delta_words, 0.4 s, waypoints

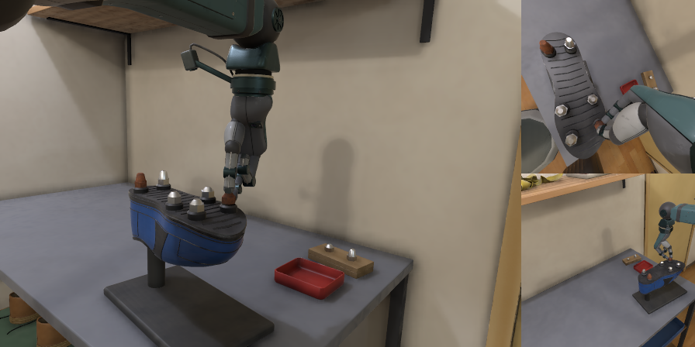R -36 114 513, -18 80 -57, 23 60 76, 0, tips 15 36 123, 16 58 126, 7 44 70. Base. Camera 328, 1 17 98, 100 -4 0

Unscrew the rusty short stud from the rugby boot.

R left 8 down 1 near 3 ccw 53 close 1t501504499i501495498m500500500 B500500500
